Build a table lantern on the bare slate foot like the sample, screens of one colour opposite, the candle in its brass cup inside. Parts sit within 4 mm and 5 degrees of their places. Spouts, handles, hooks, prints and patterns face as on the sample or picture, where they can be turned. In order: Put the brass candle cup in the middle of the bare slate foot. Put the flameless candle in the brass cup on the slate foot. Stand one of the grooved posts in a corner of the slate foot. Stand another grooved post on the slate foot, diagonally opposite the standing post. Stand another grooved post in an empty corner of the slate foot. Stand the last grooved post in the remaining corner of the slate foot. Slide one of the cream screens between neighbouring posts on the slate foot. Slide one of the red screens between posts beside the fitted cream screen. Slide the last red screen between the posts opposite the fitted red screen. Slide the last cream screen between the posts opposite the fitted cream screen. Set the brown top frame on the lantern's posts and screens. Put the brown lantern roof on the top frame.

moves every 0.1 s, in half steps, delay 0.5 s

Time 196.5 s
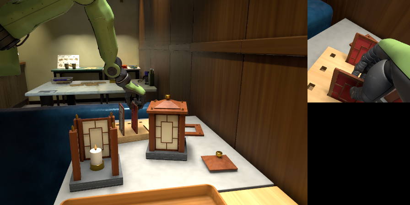C514 R479558486489597522594503534013t515532624i524560625m506560625r490540566e447447434

Rt500505499i499498499m500499499
Rt501511496i498496497m500497497r500500498
Rt502517493i498493496m499494495r500500497
Rt502518493i498492496m499492495
Rm499492496r500500497
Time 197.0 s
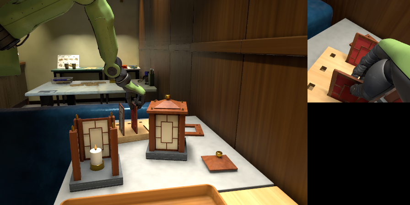C514 R479558486489597522594503534003t515535625i524553626m506553626r490540566e447447434

Rt502516494r500500497
hold
Rr500500497
hold
Rr500501497
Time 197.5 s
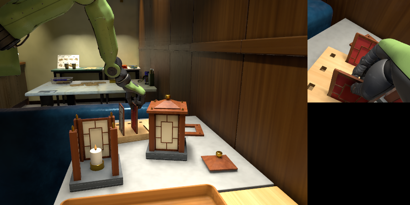C514 R479558486489597522594503534000t515538624i524552625m506553624r490540563e447447434

R500496502
R500488502e500488500
R498476500r500501499e500476502
R498466500e500466500
R498456500e498460496
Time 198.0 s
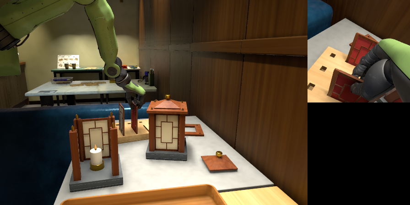C514 R479558486489597522594503534000t515538624i524553625m506553625r490541558e447447434

R500448500r500501499e499454490
R500444498e497452488
R498448498e499454492
R498450500e498454496
R500452500e500456500
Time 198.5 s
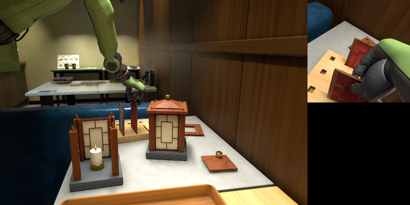C514 R479551487489597522594503535000t515538624i524553625m506553625r490542557e447440434

R500452500e500456498
R500452500e500456498
R498452500e500456498
R498454500e500456500
R500454500e500456500
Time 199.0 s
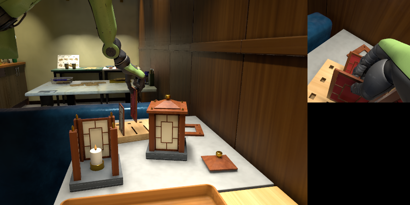C514 R479537487489597523594502535000t515538624i524553625m506553625r490543556e447427433

R500452500e500456498
R500452500e500456498
R498454500e500456498
R498452500e500454498
R500450500e500454496
